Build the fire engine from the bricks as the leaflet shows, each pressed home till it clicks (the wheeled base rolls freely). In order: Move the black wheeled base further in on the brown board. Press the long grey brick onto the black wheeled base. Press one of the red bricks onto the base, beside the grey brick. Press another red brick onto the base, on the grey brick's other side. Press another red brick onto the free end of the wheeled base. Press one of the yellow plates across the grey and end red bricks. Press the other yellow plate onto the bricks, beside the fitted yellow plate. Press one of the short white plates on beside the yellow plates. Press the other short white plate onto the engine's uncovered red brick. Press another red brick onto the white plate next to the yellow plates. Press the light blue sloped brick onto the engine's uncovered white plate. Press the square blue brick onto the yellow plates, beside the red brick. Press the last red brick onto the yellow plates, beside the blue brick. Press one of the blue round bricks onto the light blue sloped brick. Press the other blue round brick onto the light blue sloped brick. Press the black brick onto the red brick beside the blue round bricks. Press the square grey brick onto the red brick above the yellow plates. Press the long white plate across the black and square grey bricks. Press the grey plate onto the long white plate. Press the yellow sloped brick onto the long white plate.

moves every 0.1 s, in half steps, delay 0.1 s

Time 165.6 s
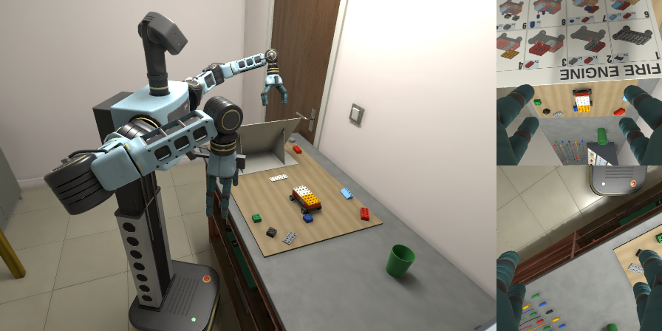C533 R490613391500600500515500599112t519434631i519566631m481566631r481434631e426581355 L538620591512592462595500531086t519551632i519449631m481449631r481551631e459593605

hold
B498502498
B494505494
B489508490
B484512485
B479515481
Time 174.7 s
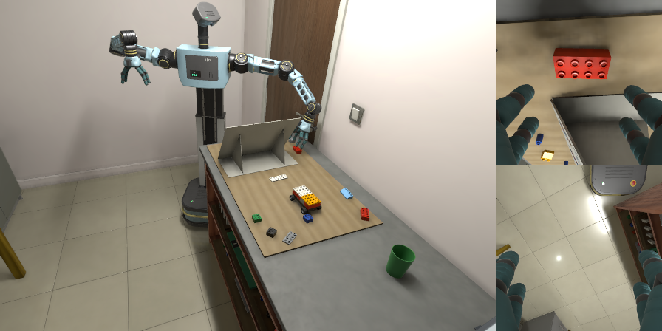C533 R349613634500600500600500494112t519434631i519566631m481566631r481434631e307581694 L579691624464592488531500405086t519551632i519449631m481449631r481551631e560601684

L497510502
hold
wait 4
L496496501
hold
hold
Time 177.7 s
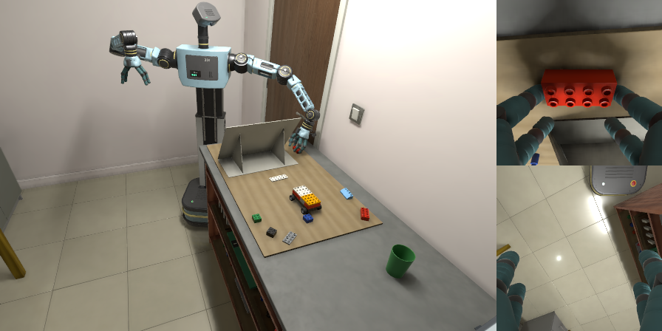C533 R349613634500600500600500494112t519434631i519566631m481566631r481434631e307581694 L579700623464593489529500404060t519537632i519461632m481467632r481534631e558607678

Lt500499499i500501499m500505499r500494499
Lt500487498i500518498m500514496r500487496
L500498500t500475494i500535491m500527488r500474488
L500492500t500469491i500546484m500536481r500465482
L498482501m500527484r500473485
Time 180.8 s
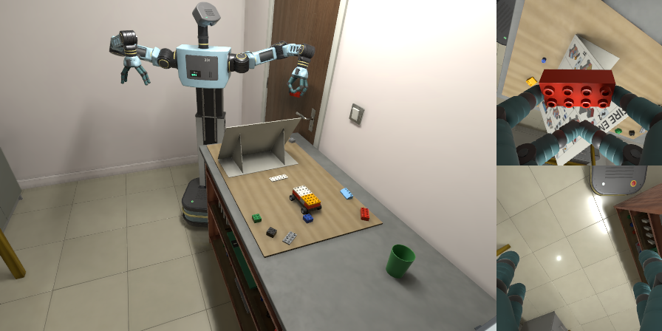C533 R349613634500600500600500494112t519434631i519566631m481566631r481434631e307581694 L569619635480595475578500437056t519534630i519462631m481495625r481505625e554580720

B514469514
B518459519
B521451522
B524445525
B527440527
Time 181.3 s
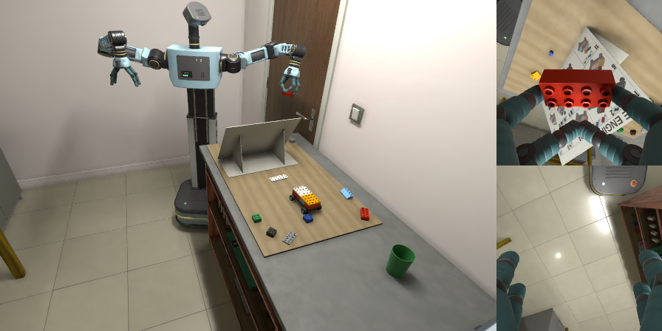C533 R338613625500600500600500498112t519434631i519566631m481566631r481434631e291581681 L559619637481595474581500441056t519534630i519462631m481495625r481505625e536579720

B528437529
B529437529
B528439528
B526442527
B523447525
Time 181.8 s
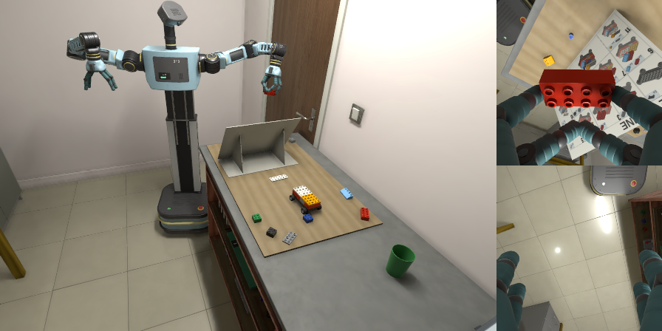C533 R313613600500600500600500509112t519434631i519566631m481566631r481434631e263581653 L531619636484595472587500450056t519534630i519462631m481495625r481505625e503580716

B521454521
B517463517
B512472513
B507482508
hold
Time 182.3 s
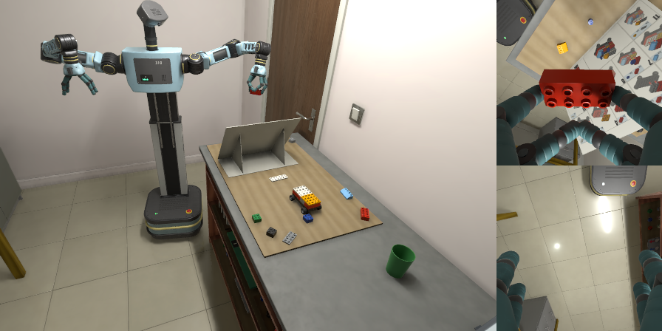C533 R298613582500600500599500516112t519434631i519566631m481566631r481434631e246581632 L513619634486595472590500456056t519534630i519462631m481495625r481505625e480580713

B503499501
B505500502
B509498504
B513496505
B518495506
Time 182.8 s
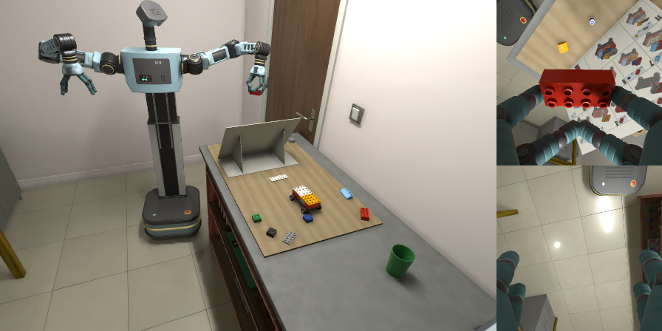C533 R299613581500600500598500517112t519434631i519566631m481566631r481434631e244581628 L513619634486595471590500457056t519534630i519462631m481495625r481505625e478580711

B521494507
B524494509
B528493511
B531493512
B535492513
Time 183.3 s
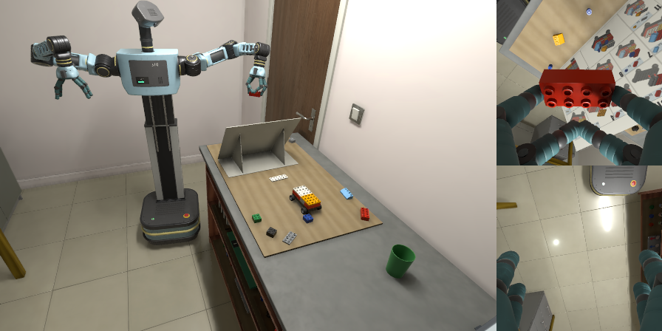C533 R300613566500600500598500520112t519434631i519566631m481566631r481434631e245581613 L513619626487595471592500460056t519534630i519462631m481495625r481505625e476580703

B538491514
B541489515
B544489516
B547489517
B550488519
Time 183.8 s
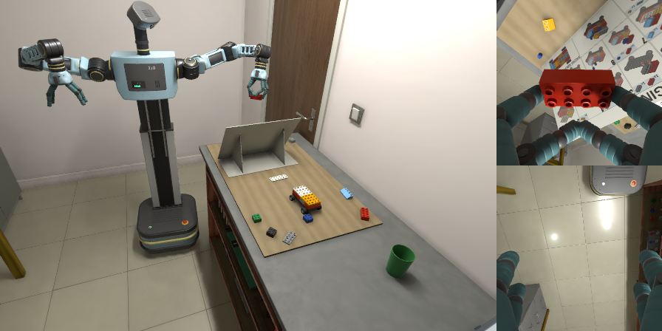C533 R306613542500600500597500525112t519434631i519566631m481566631r481434631e248581586 L515619613489595470594500465056t519534630i519462631m481495625r481505625e473580688

B552487520
B555487520
B557487521
B559486522
B561485523
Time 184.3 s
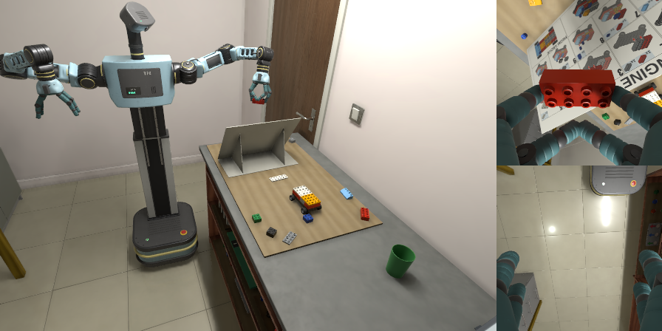C533 R314613510500600500595500532112t519434631i519566631m481566631r481434631e253581550 L518619596491595469596500471056t519534630i519462631m481495625r481505625e471580667

B563485523
B564485524
B566485524
B567484525
B568484525
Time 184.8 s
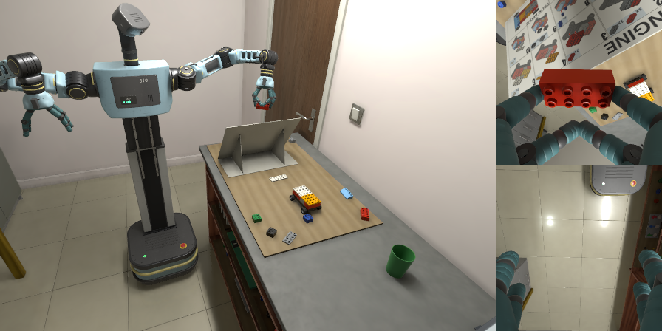C533 R328613473500600500592500540112t519434631i519566631m481566631r481434631e264581507 L523619576493595469598500480056t519534630i519462631m481495625r481505625e471580643

B568484526
B569484525
B569483526
B570483526
B570484526
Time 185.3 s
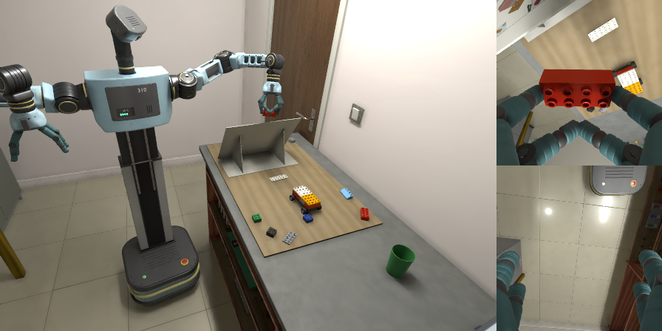C533 R344613438500600500588500548112t519434631i519566631m481566631r481434631e279581462 L530619556496595468599500488056t519534630i519462631m481495625r481505625e472580617

B569484525
B568484525
B567484525
B567484525
B566485524
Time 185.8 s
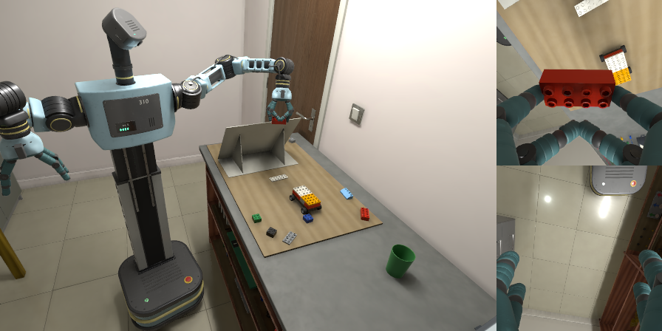C533 R365613400500600500583500556112t519434631i519566631m481566631r481434631e298581419 L540619535499595468600500497056t519534630i519462631m481495625r481505625e477580590

B564485524
B562485523
B561485523
B559486522
B557487521
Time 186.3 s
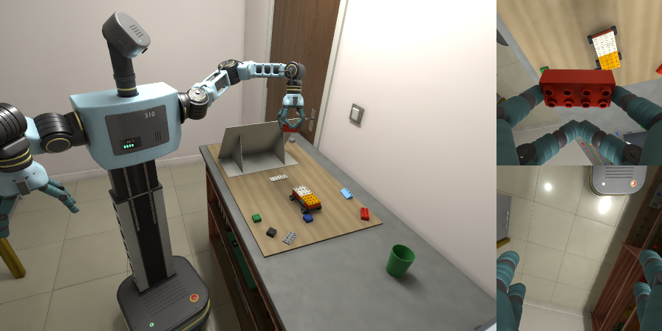C533 R390613364500600500578500563112t519434631i519566631m481566631r481434631e319581380 L551619515502595468600500507056t519534630i519462631m481495625r481505625e482580567

B554487520
B552488519
B549488518
B547489517
B543489516
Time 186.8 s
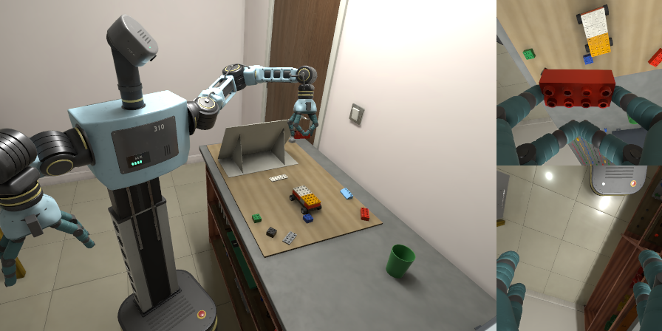C533 R412613338500600500573500569112t519434631i519566631m481566631r481434631e340581349 L562619500504595468599500514056t519534630i519462631m481495625r481505625e489579547

B540490515
B537491514
B534492513
B531492511
B527493510
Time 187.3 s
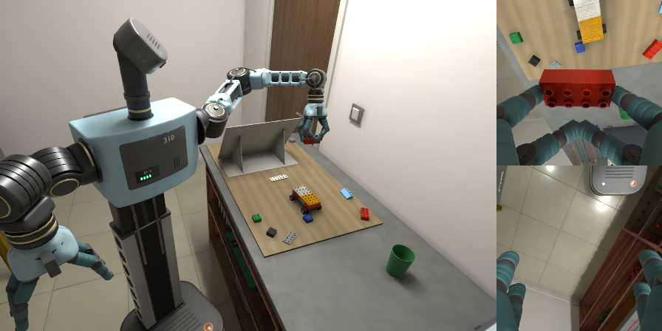C533 R429613320500600500569500572112t519434631i519566631m481566631r481434631e356581327 L570619490506595469598500519056t519534630i519462631m481495625r481505625e495579533

B524494509
B520495508
B516496506
B512497504
B509498503
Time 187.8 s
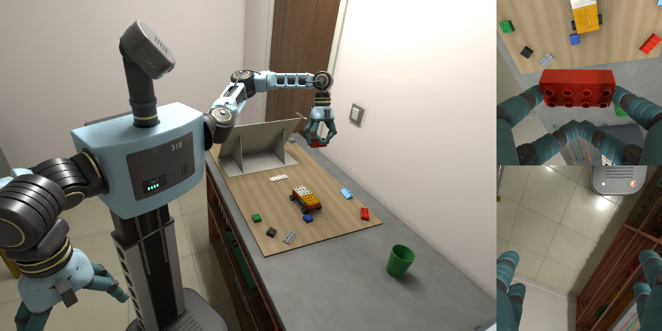C533 R439613310500600500567500574112t519434631i519566631m481566631r481434631e366581315 L575619484507595469598500522056t519534630i519462631m481495625r481505625e498579525

hold
hold
hold
hold
hold
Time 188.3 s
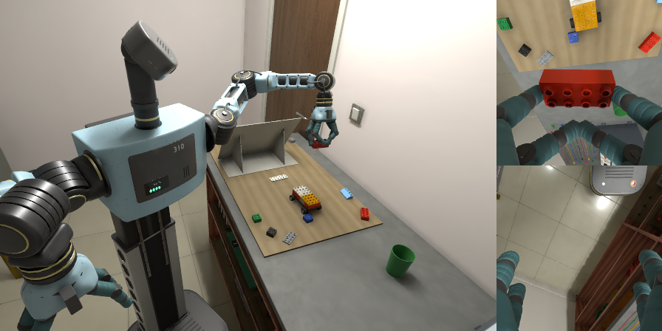C533 R441613309500600500566500575112t519434631i519566631m481566631r481434631e368581313 L575619484507595469597500523056t519534630i519462631m481495625r481505625e499579523

hold
L499532506500498500500
L496566515498494500500
L495608528498490500500
L493636535496488499500
